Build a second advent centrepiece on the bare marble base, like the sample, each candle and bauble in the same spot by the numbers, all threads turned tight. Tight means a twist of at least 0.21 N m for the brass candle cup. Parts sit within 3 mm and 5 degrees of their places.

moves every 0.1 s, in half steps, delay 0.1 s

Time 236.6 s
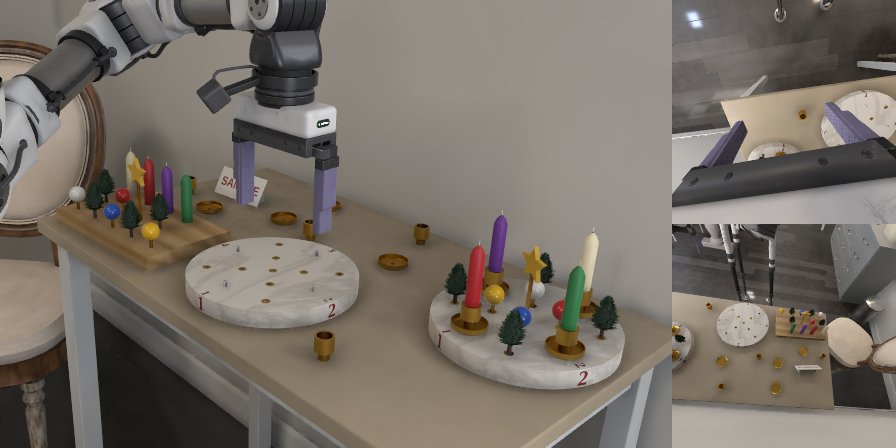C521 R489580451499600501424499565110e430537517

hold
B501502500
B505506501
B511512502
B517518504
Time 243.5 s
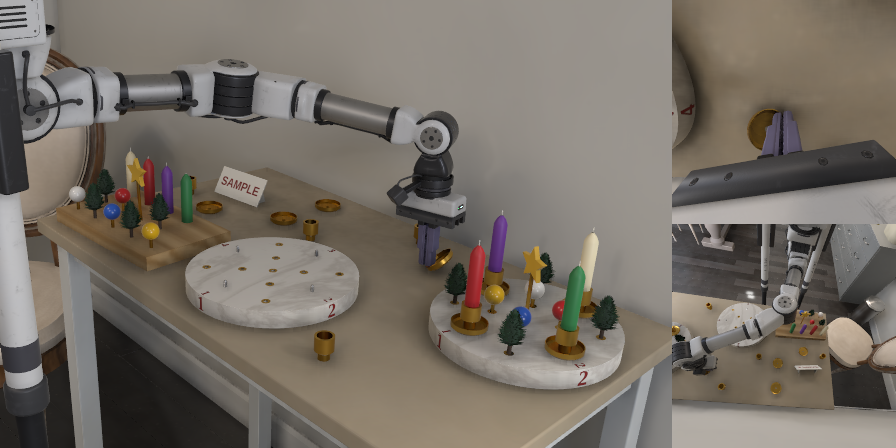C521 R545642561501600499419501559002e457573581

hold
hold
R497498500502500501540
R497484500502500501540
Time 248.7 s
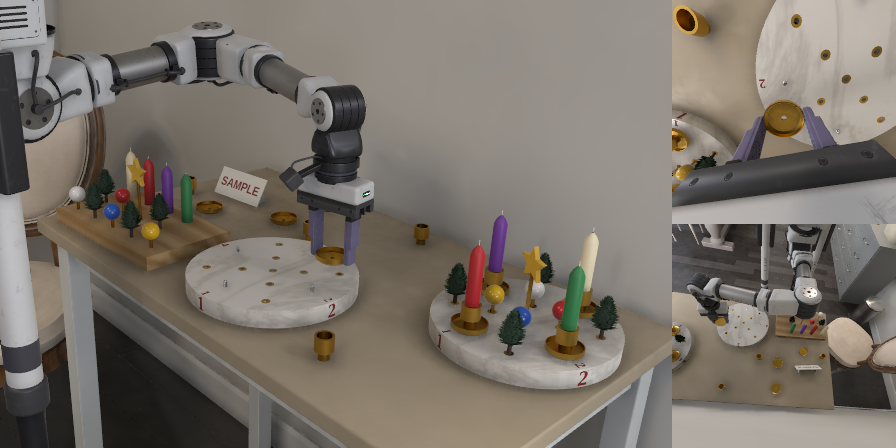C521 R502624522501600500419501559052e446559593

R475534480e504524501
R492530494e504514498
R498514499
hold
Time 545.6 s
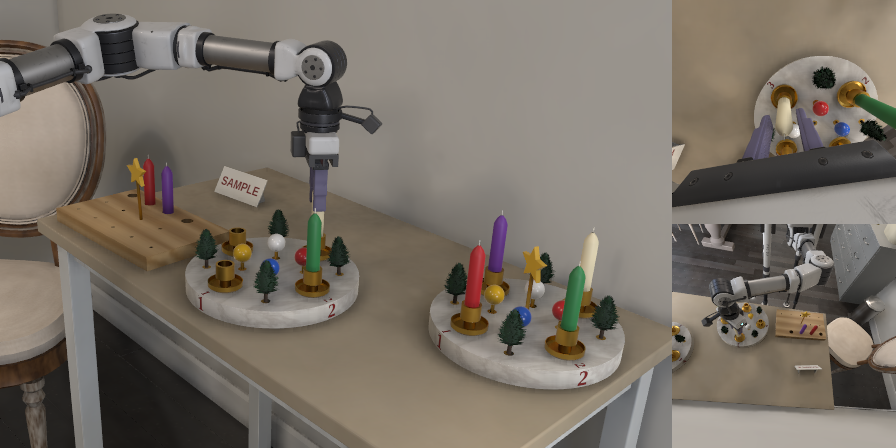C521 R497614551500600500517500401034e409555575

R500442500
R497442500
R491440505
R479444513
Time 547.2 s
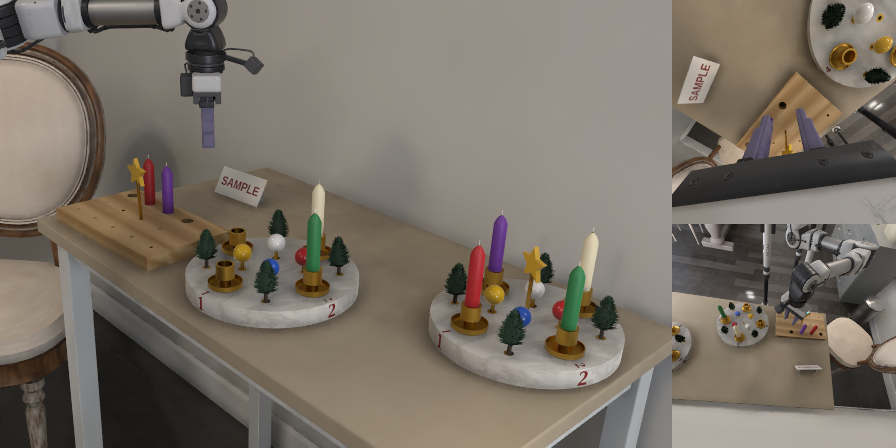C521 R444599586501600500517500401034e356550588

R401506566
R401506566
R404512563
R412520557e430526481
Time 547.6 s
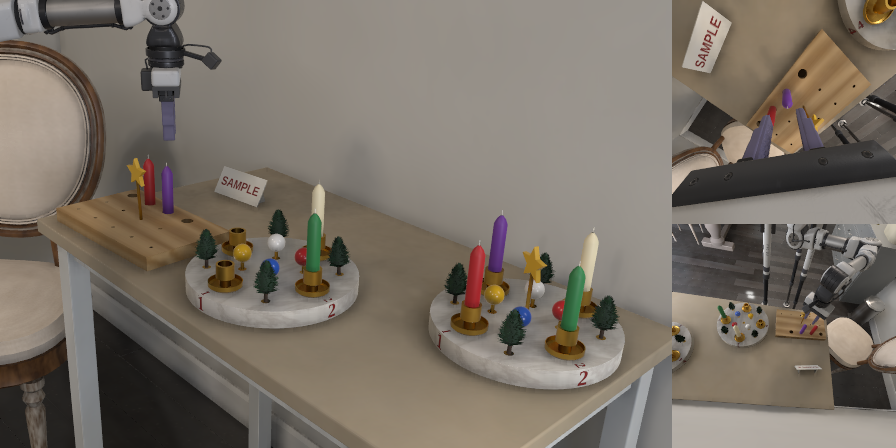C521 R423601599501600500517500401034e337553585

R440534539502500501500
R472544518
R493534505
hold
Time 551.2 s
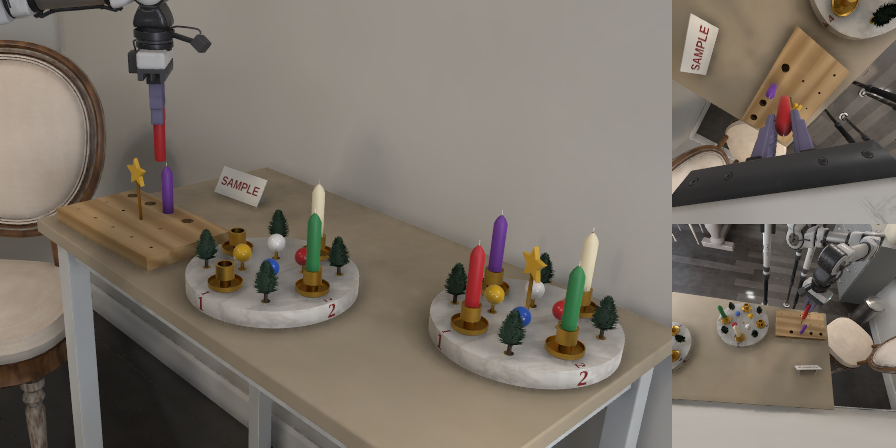C521 R425591586500600501508501400020e335547583

R556512401500508500500e565492512
R554512402500508500500
R554510402500508500500
R556510401498508499500
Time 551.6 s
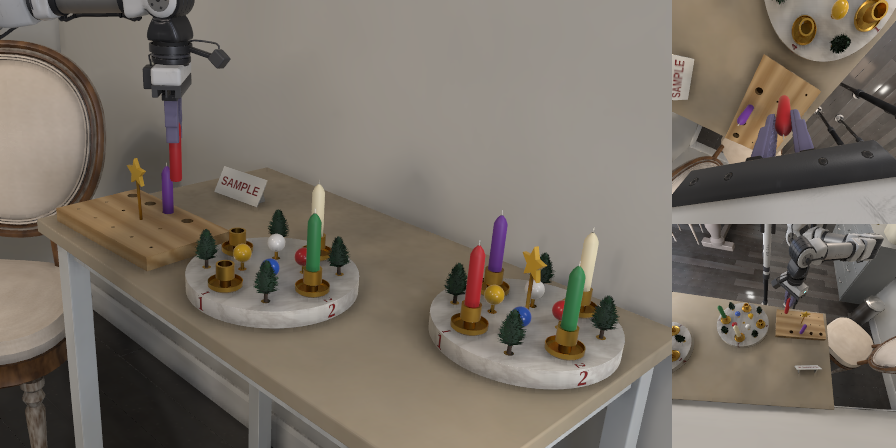C521 R436593566500600501502501400020e349545586

R556510401498506499500
R554510402498506499500
R554510402500506500500
R556510401500506500500
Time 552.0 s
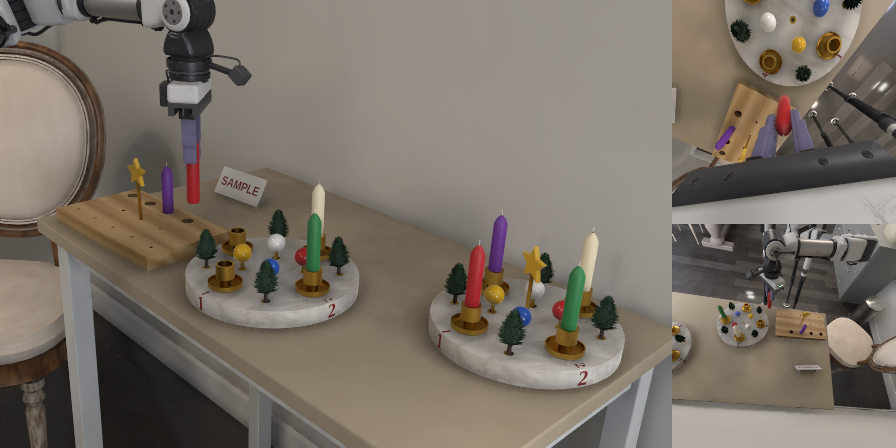C521 R447595546500600500497500400020e366542585

R554512402497506500500
R553516407498506499500
R547524417498506499500
R532534446
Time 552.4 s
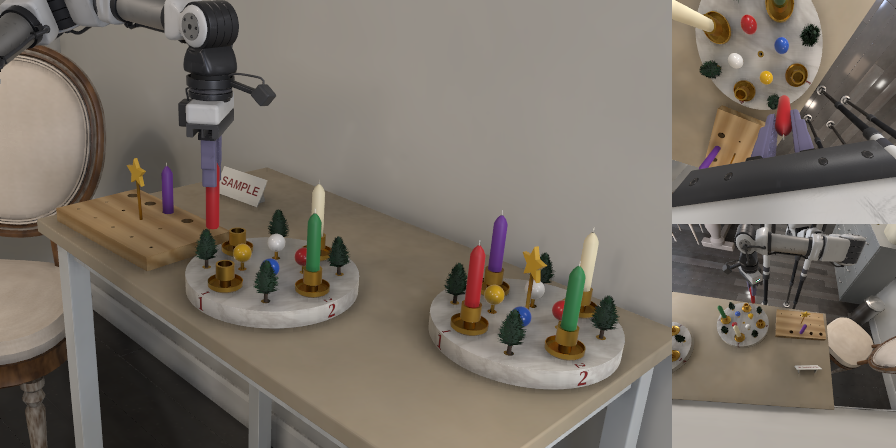C521 R458598526500600500493500400020e387539581

R513542475500504500500
R502530494
hold
hold
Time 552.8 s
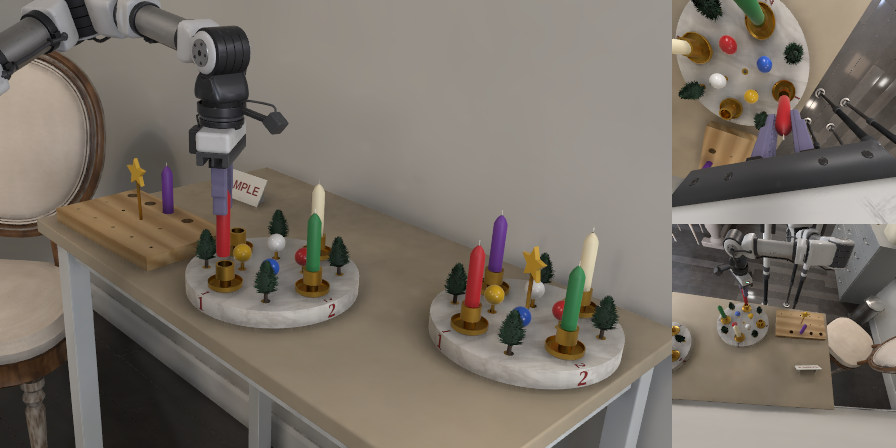C521 R463605518500600500490500400020e396541578

hold
hold
R502510501
R504520501
R504522501e506520505
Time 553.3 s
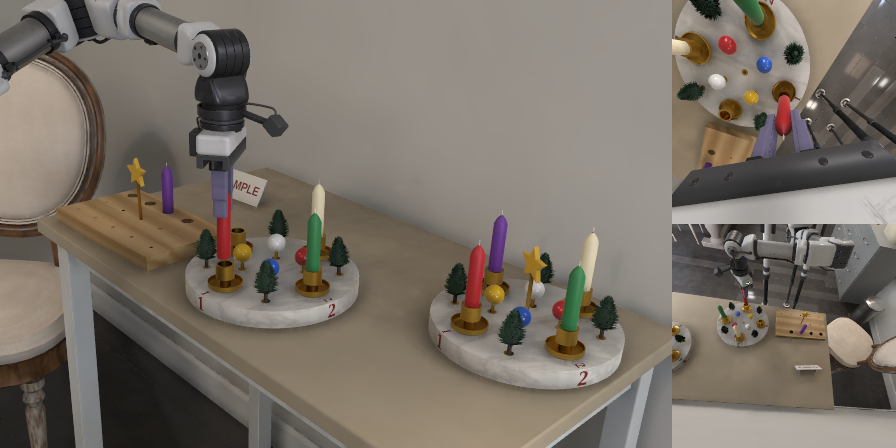C521 R463607518500600500490500400020e396542578

R503518500e503516505
hold
hold
R500500500
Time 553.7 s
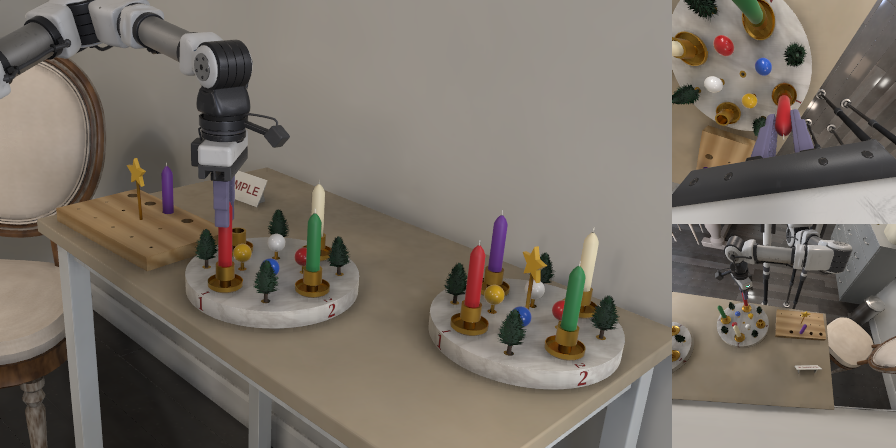C521 R463610518500600500490500400020e397544579

hold
R500502500
R500506500
R500514500
R500518500
R500518500500500500514
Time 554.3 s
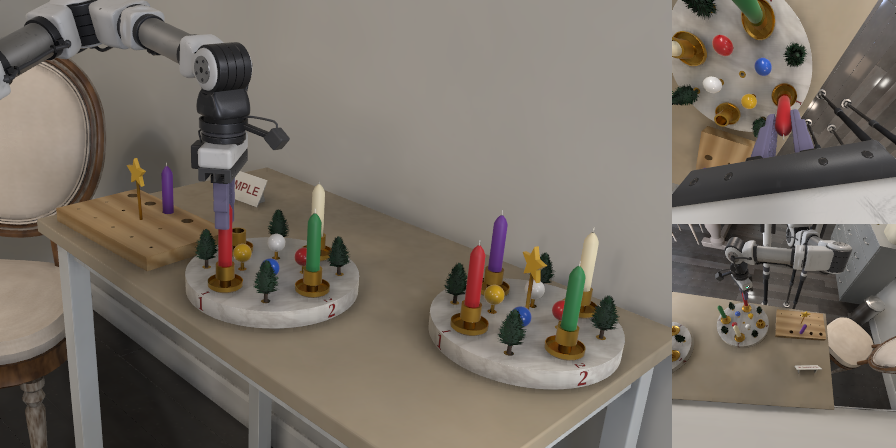C521 R463611518500600500490500400020e397545579

R500510500
hold
hold
hold
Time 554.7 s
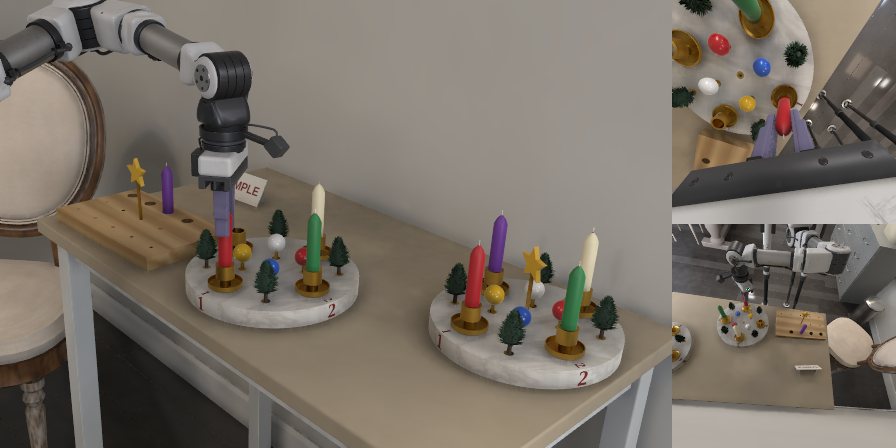C521 R463613518500600500490500400023e397546579

hold
hold
hold
hold
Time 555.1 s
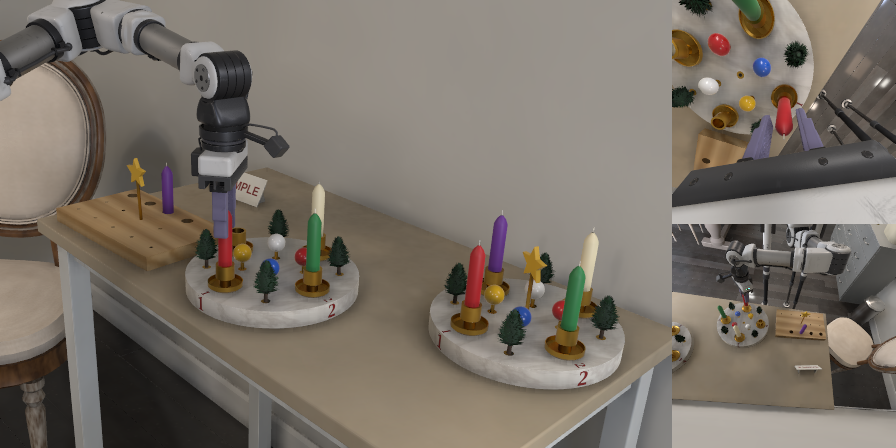C521 R463613518500600500490500400034e397546579

hold
R500480500
R500460500
R500446500
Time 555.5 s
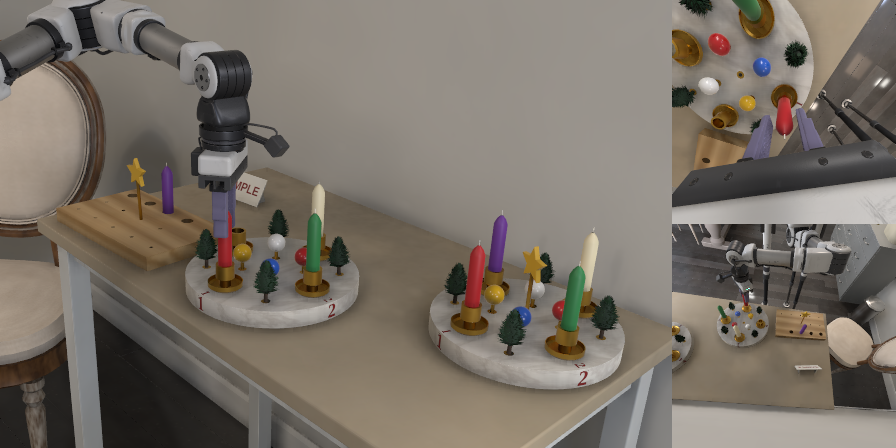C521 R463612518500600500490500400034e397545579

R499444502
R495440509
R489442522
R474464554
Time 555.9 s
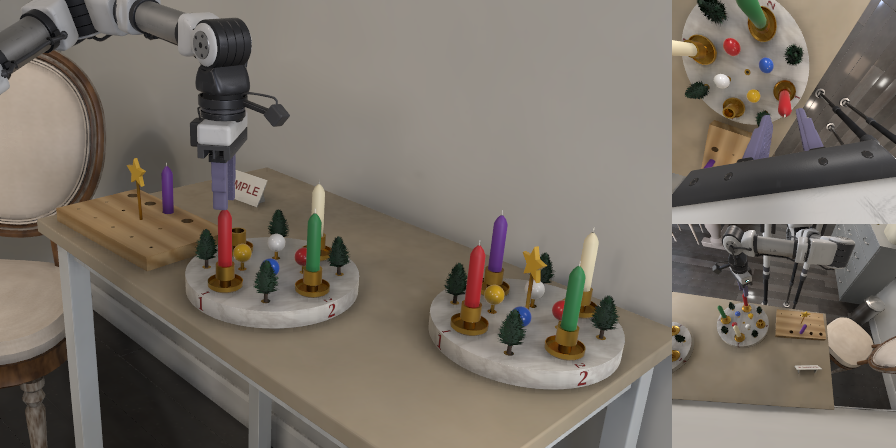C521 R463602519500600500490500400034e395540578

R457490584
R449506603
R446508606
R446508606
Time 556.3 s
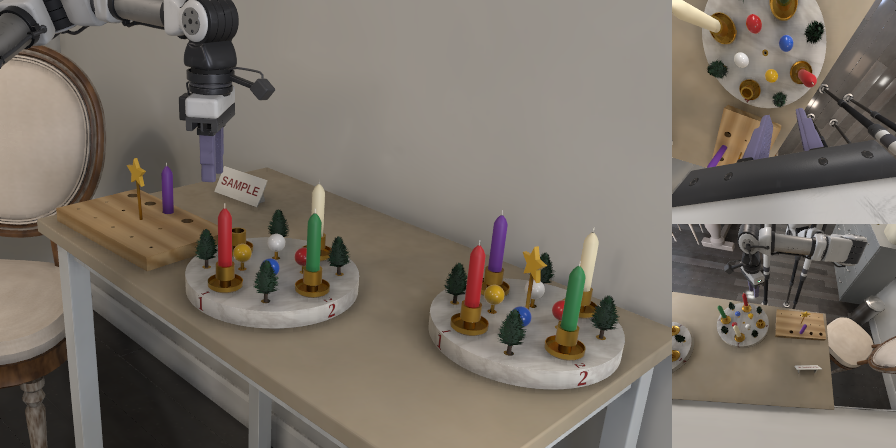C521 R456596534500600500490500400034e380541583

R446508606
R446508606
R448508605
R448508605e421528502
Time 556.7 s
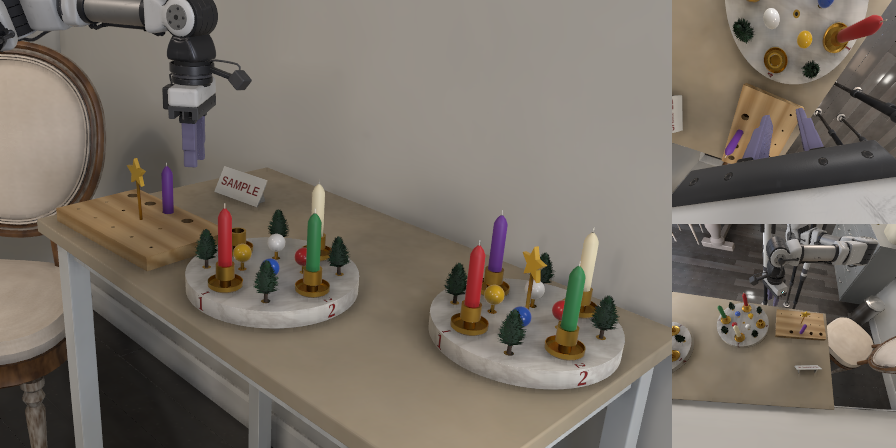C521 R445598556500600500490500400034e360545587

R448508607
R448510607
R448510605503500500500
R450514601
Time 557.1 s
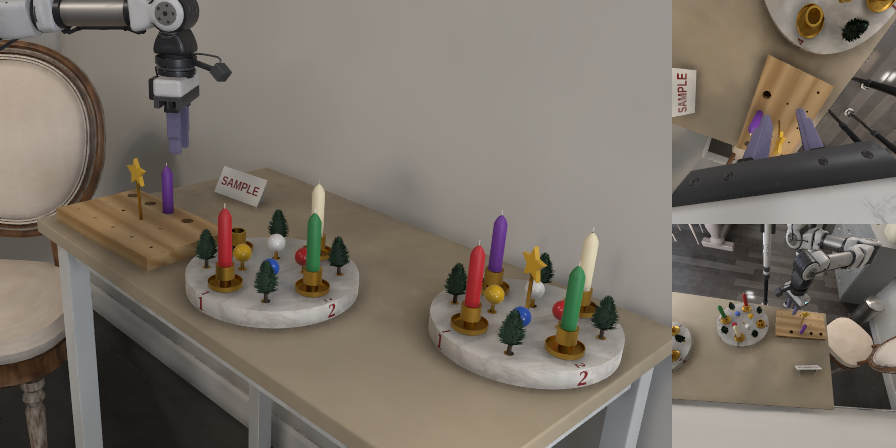C521 R435599575500600499490499400034e344551587

R452520593
R466534563
R486544530
R499532507
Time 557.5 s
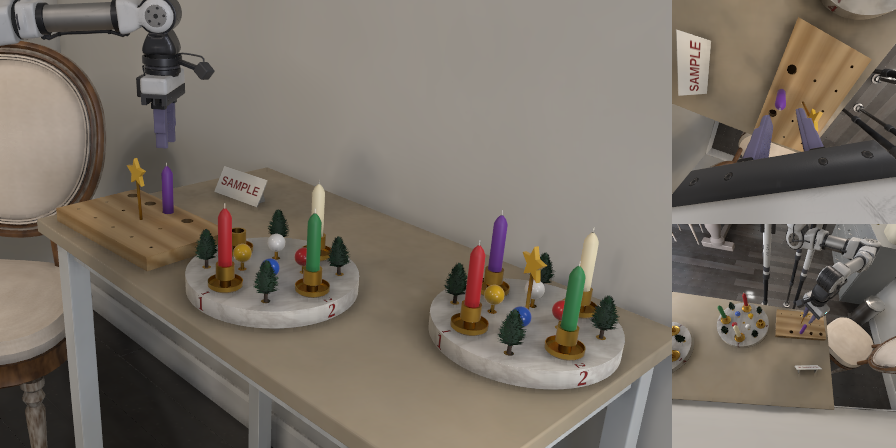C521 R424604595500600500490500400034e335555585

hold
hold
hold
R500520500
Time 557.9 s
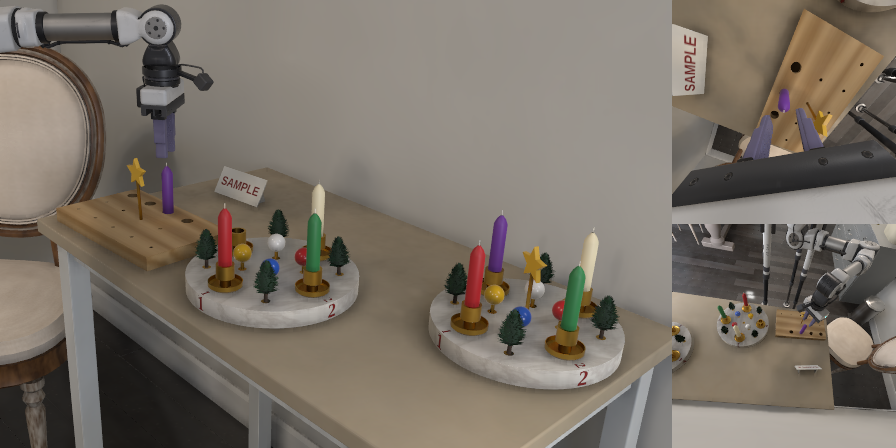C521 R424608596500600500490500400034e335557585

R500542500
R500556500
R502554501
R500550500
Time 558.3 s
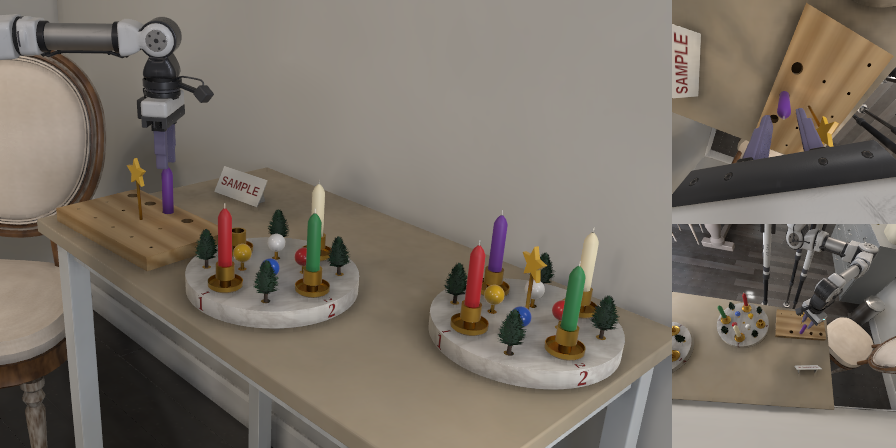C521 R424615596500600500490500400034e334560586

R500542500
R500526500
R500510500
hold
